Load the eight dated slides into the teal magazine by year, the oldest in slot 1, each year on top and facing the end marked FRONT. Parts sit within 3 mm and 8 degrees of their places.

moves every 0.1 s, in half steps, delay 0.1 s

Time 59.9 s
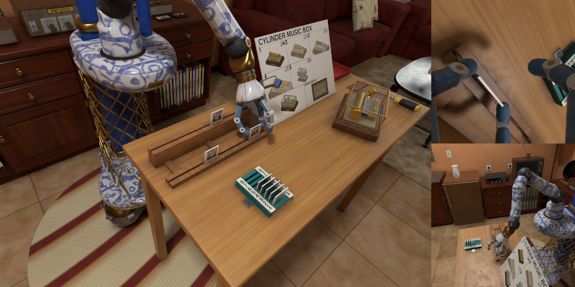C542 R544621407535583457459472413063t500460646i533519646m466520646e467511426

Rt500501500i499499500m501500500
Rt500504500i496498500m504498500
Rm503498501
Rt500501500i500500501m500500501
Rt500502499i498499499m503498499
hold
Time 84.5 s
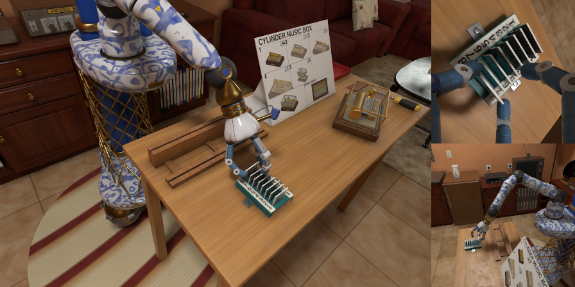C542 R536619362542582460457479412052t500464647i527515646m470518646e444524406

hold
hold
hold
R502504501497500505500
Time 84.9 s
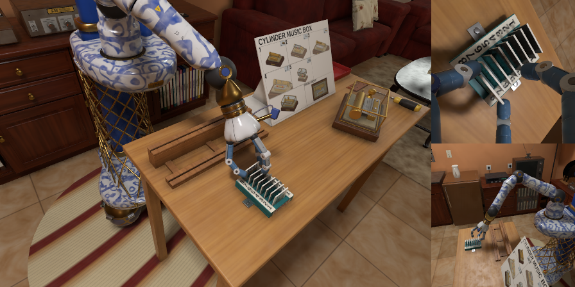C542 R536619362542582460457479412052t500464647i527515646m470518646e444524406

R502506501494500510500
R503510502491500511500
R503512502492500509500
R501512503493502508500
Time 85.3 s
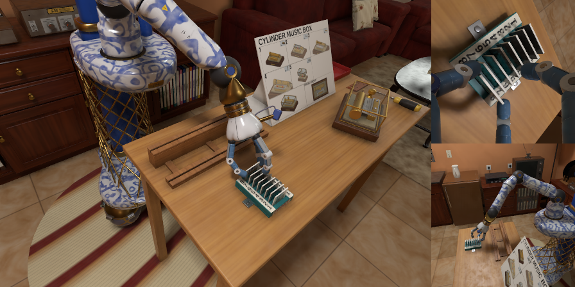C542 R536619362538582458458475413052t500464647i527515646m470518646e447524407

R500498500501500498500
hold
hold
hold
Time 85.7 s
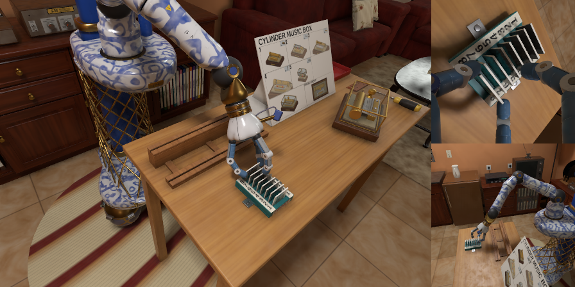C542 R536619362537582456458473413052t500463647i527515646m470518646e448524407

hold
hold
R500490500
R500480500
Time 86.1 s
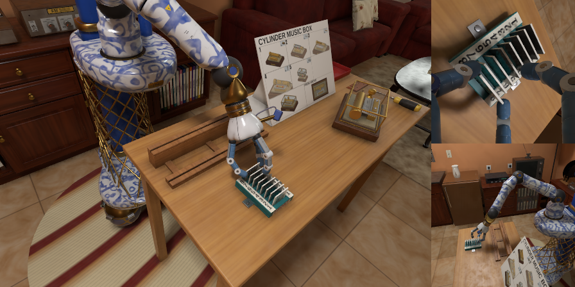C542 R536619362537582456458473413052t500464647i527515646m470518646e448524407

R497486501
hold
hold
hold
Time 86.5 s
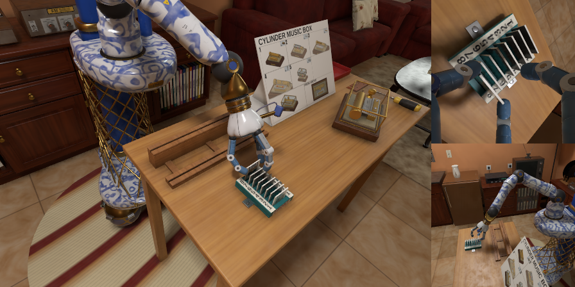C542 R536616362537582456458473413052t500464647i527515646m470518646e447522408

R500504500501500498500
R500506500505500496500
R498506499505500496500
R497508498
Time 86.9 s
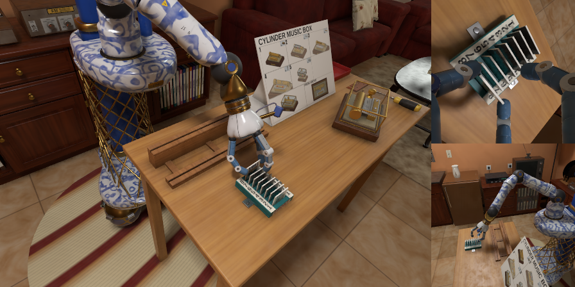C542 R536617362539582458458475413052t500464647i527515646m470518646e447523407

R497508498
R497506498
R498506499499500502500
R502510501496500507500
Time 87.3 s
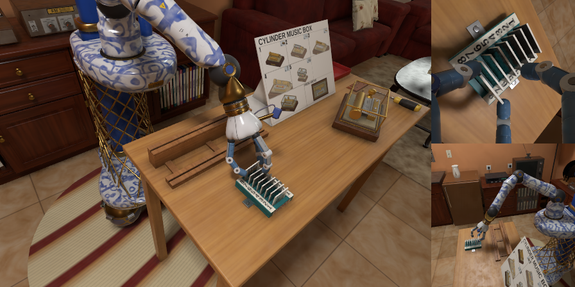C542 R536618362539582458458476413052t500464647i527515646m470518646e446523407

R500502500500500500500
hold
hold
hold
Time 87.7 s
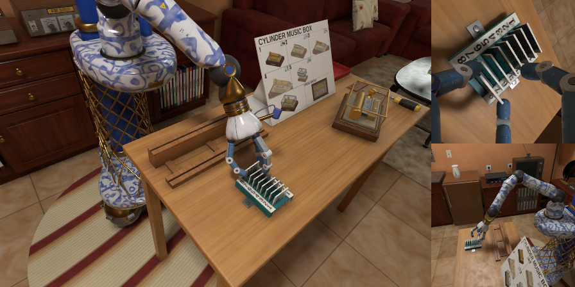C542 R536618362539582458458476413052t500464647i527515646m470518646e446524407

hold
hold
hold
R500506500494500506500
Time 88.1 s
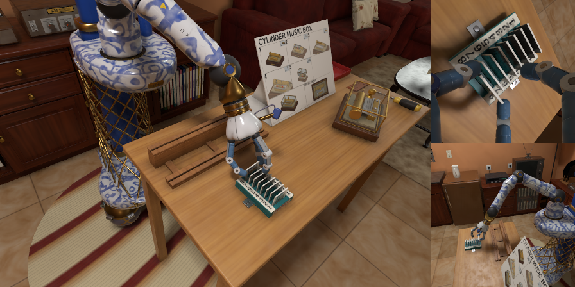C542 R536618362539582458458476413052t500464647i527515646m470518646e446524407

R501508503491500511500
R502510504491500511500
R498500499502500497500
hold
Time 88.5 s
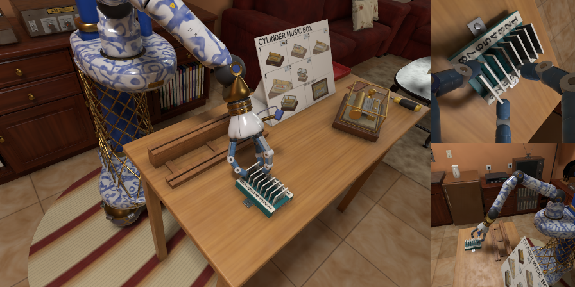C542 R536619363534582455460469414052t500463647i527515646m470518646e450523408

R497500498
hold
hold
hold
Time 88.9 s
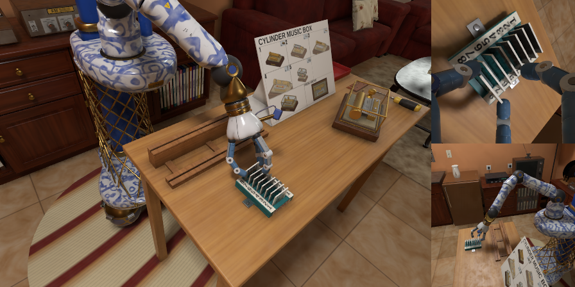C542 R536619362537582457458473413052t500463647i527515646m470518646e448523408

R502502501498500503500
R505506503494500510500
R506510506489500514500
R506512506489500514500
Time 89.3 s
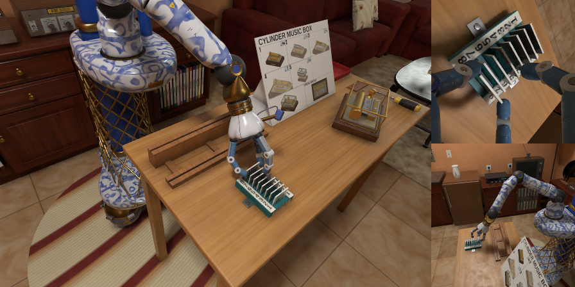C542 R536619362534582455459470414052t500463647i527515646m470518646e450523408

R503512502492500509500
R502514501496500507500
R499510502498500503500
hold
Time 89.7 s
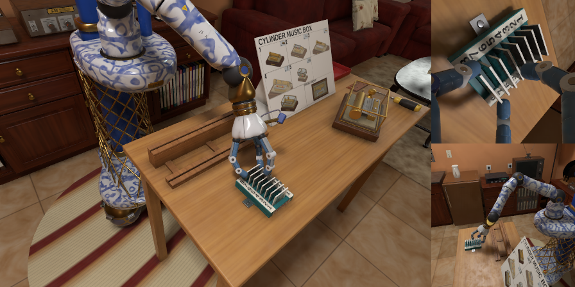C542 R537621363528582450462462416052t500463647i527515646m470518646e455524410

R500502500
hold
Rt500504499m503496500
Rt500502500m501498500
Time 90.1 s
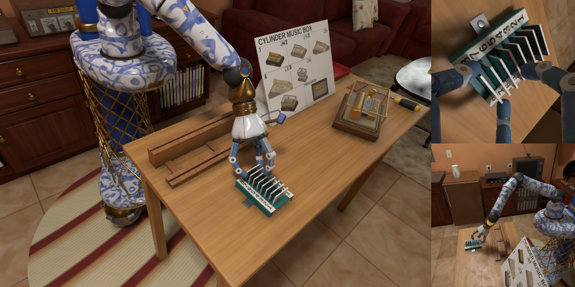C542 R537621363528582450462461416052t500464647i527515646m470518647e455525410

Rt500499500m500500499
Ri501501500m499500499
Rt500498500i502501500m499501500
Rt500498500i503502500m498501500
Rt500497500i503502500m498501500
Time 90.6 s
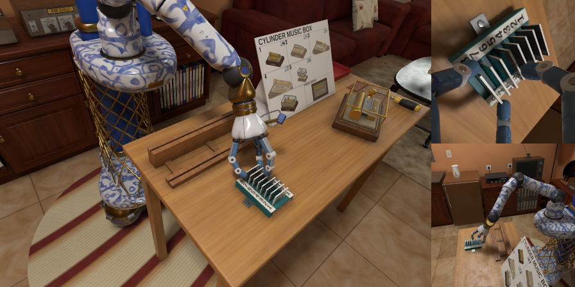C542 R537621363528582450462461416055t500462647i527516646m469519646e455525410

Ri502501500
Rt500500499i503502500m499500500
R500496500t500495500i508505501m495502501
R500488500i509505501m494503500
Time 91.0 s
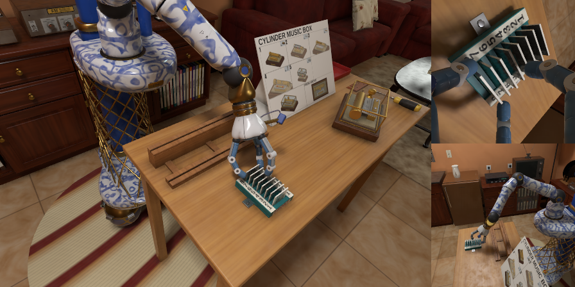C542 R537621363528582450462461416061t500460646i531518646m467520646e455525410

R497474501
R495460504
R490444513
R484432523e467448520
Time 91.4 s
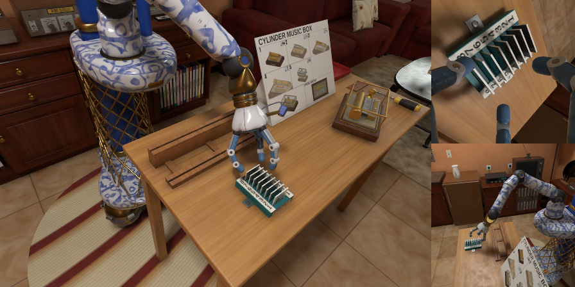C542 R537615363528582450462461416074t500455647i539522647m461523646e454521411

R476428532e459440525
R469430540e460436532
R469438540
R471446536
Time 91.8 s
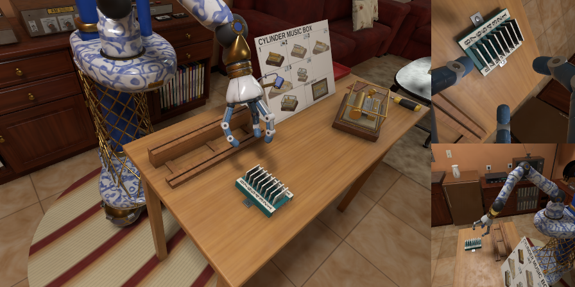C542 R530598371528582449462461416075t500455647i539523647m461523646e446508417

R477462526
R486476520
R492490509
hold
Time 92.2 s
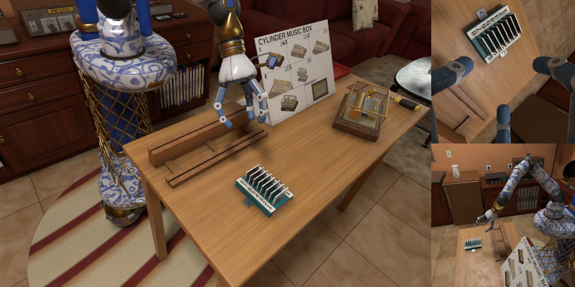C542 R526590377528582449462461416075t500455647i539523647m461523646e441499423

hold
hold
hold
hold
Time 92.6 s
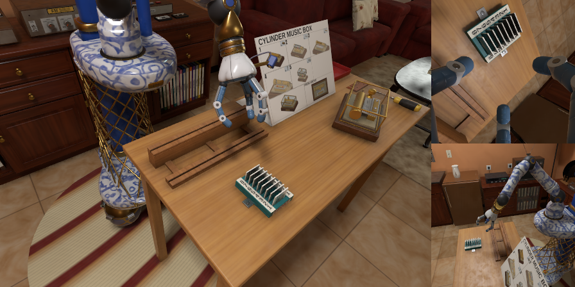C542 R526590377527582450462461416075t500455647i539523647m461523646e441499423

hold
hold
hold
hold
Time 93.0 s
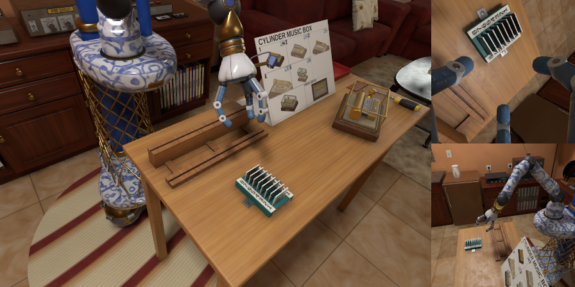C542 R526590377527582450462461416075t500455647i539523647m461523646e441499423

done
